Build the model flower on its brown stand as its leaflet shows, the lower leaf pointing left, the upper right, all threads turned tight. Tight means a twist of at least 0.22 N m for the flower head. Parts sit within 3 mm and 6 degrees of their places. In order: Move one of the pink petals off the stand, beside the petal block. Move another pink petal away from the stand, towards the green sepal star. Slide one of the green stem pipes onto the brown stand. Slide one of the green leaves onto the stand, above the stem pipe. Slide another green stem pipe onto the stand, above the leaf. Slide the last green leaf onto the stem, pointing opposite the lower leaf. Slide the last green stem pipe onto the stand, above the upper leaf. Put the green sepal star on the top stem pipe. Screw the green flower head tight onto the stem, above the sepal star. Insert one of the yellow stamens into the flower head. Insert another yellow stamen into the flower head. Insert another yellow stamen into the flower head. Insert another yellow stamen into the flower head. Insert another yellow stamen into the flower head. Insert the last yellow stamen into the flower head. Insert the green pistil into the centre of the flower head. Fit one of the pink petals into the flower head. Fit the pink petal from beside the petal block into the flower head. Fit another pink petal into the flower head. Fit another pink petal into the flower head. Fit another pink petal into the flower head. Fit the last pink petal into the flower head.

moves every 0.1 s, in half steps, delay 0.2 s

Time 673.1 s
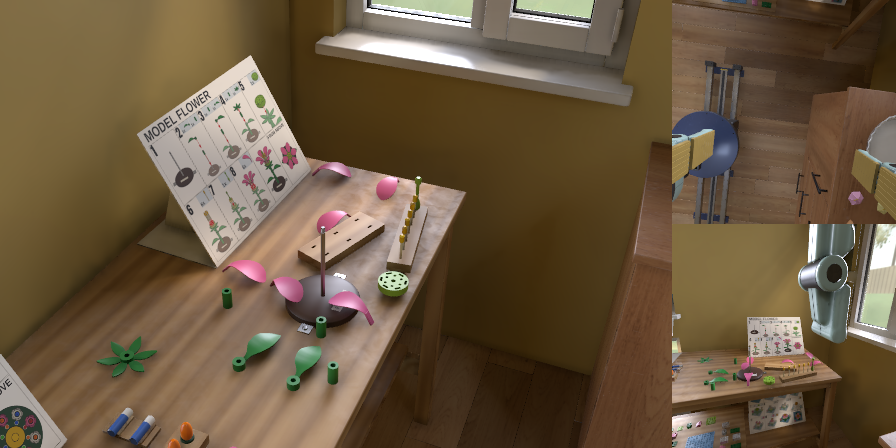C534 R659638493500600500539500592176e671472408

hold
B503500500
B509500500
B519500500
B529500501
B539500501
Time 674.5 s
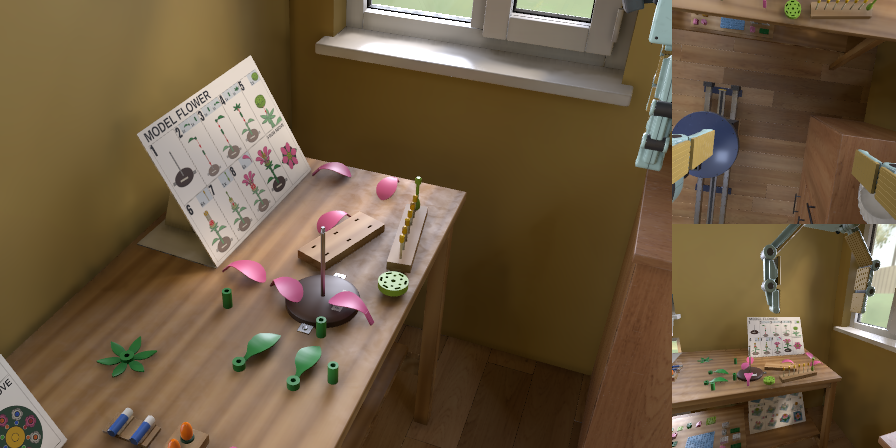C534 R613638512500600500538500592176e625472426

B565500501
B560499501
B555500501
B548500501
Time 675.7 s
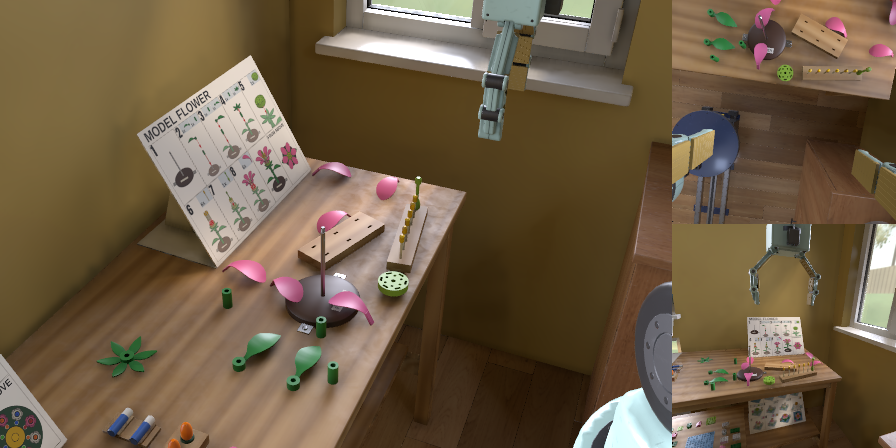C534 R568638529500600500538500593176e581472444

hold
R478512500500500500460
R452526497500502500460
R424542495498502500460
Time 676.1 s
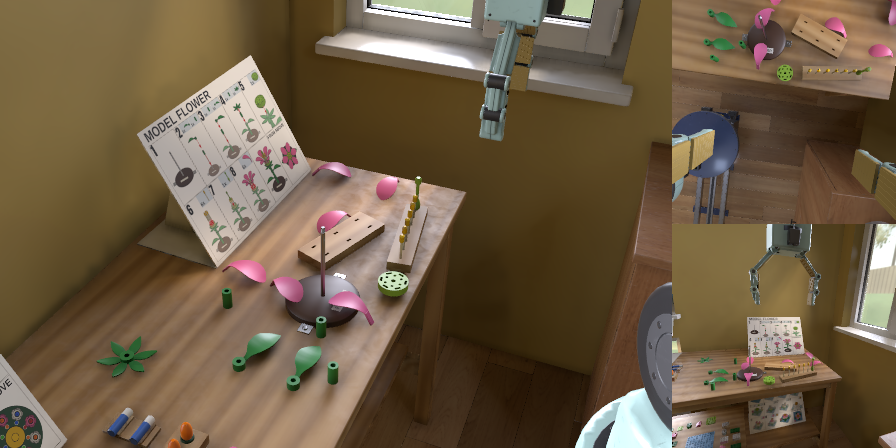C534 R567638529500600500538500593176e580473445

R405548494498502502500
R393556495497502504460
R389558494499504506460
R387558492499504506460
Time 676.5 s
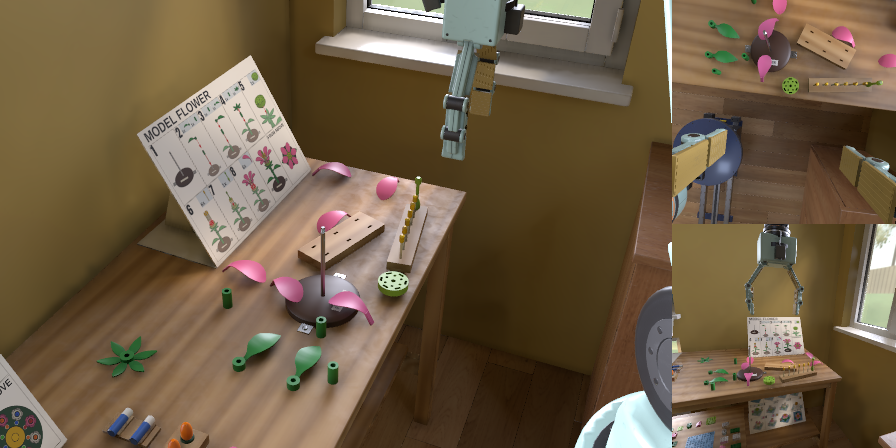C534 R549648528501600498540501592137e570477452

R387558492499504506460
R387558494499504506460
R387560494499504506460
R391556493498502508464
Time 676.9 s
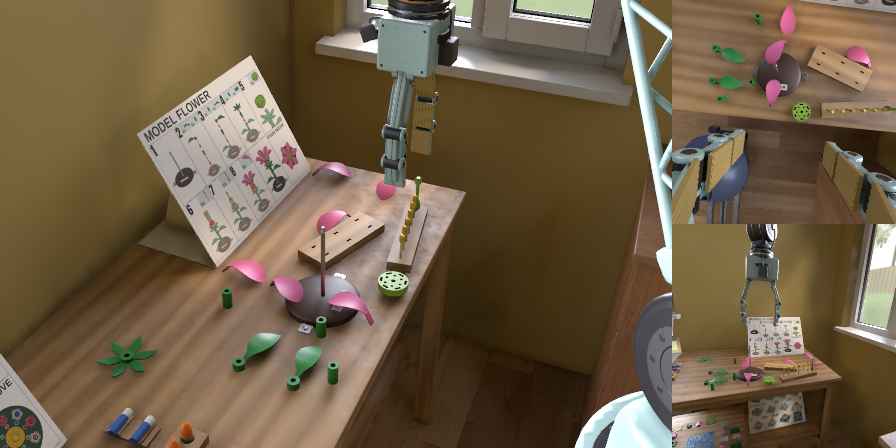C534 R526660527500600497543503590095e555485460

R399554494498502508500
R427552496
R458548498501502506500
R484530501
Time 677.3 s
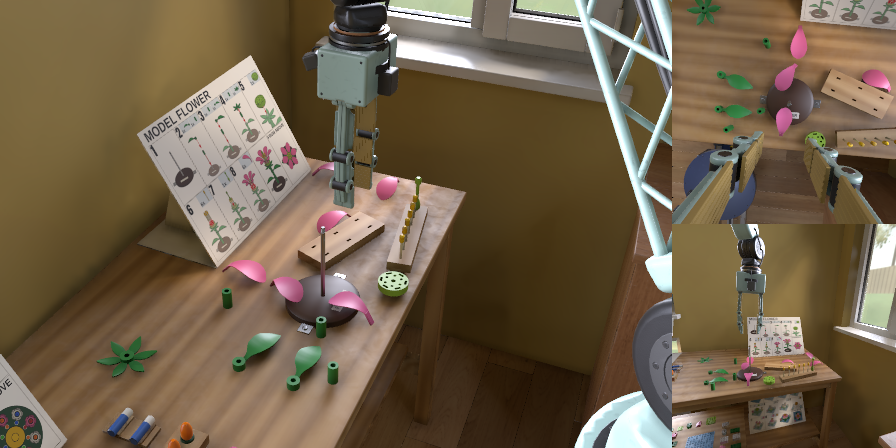C534 R508670526499600495544505590059e544492465

hold
R500498500
hold
hold
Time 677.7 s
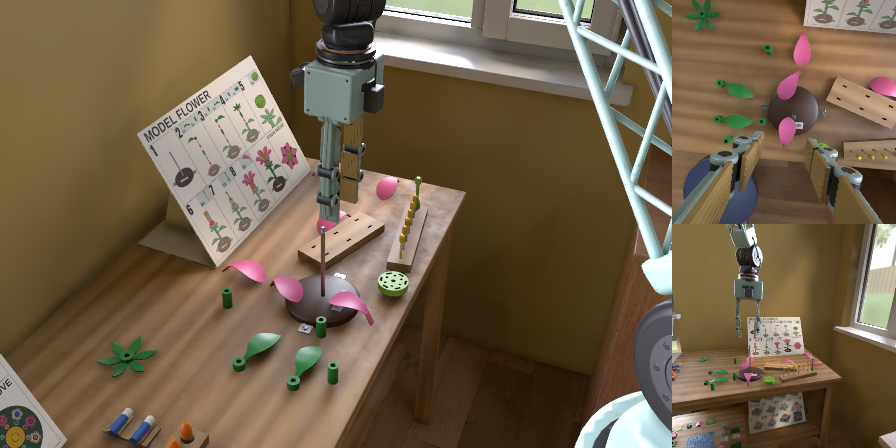C534 R504675525497600496544505589059e540495468

hold
R500504500
R500512500e500512500
R500524500e500526500
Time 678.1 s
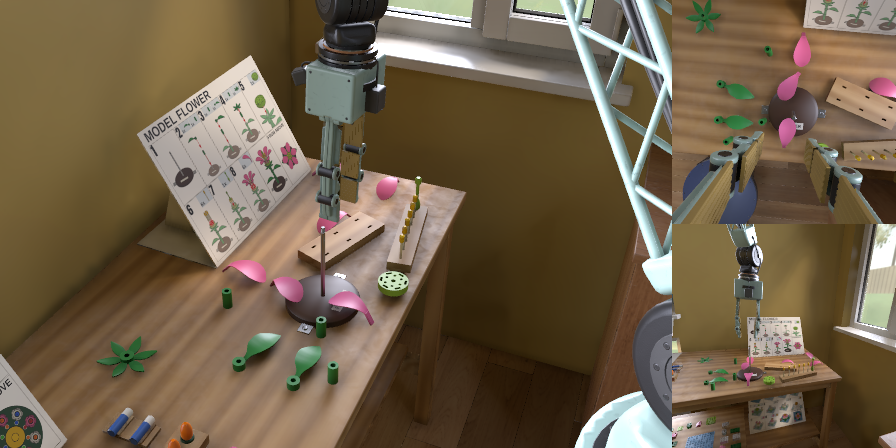C534 R504675525496600496544505589059e541495468

R500538500e500538500
R500548500e497546504
R500554500e497550505
R500550500e498548502
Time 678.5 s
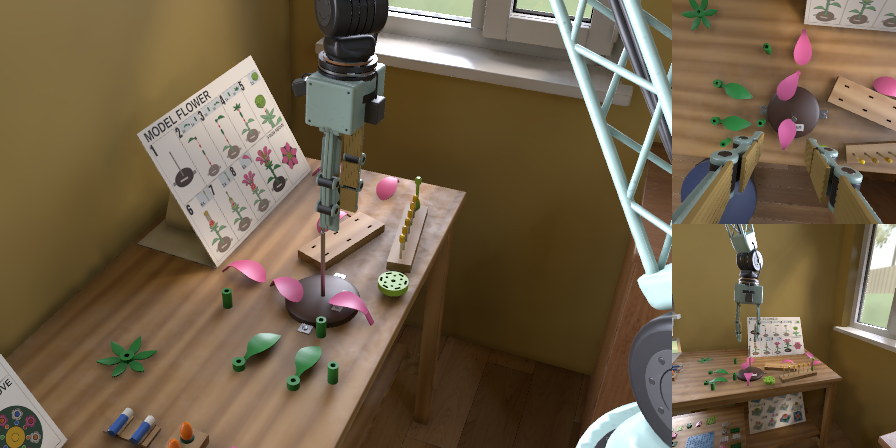C534 R504683525496600496544505589059e540502469

R500548500e500546500
R500544500e500544500
R500542500e500542500
R500540500e500542500
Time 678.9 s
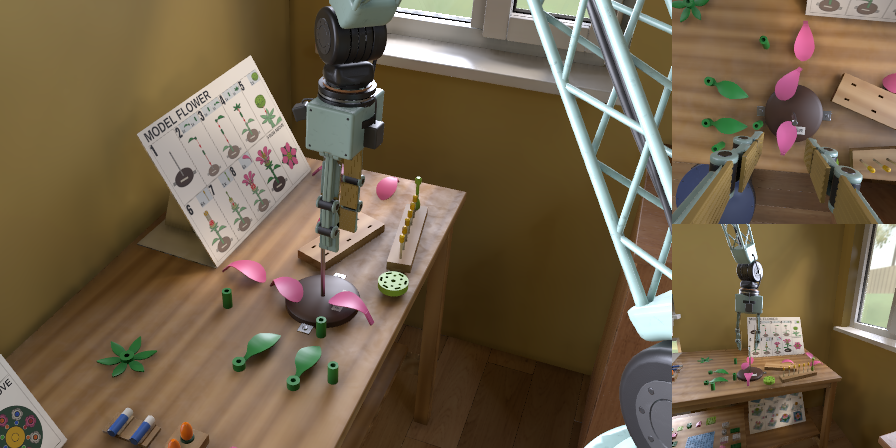C534 R504693525496600496544505589059e540512469

R500542500e500542500
R500544500e500544500
R500542500e500544498
R500544500e500544498
